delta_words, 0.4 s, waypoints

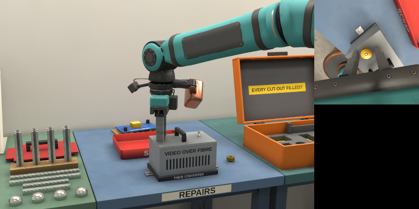R 11 337 1071, 0 100 0, 14 0 99, 38. Camera 454, 0 23 97, 100 0 0

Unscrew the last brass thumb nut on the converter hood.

R up 1 cw 24
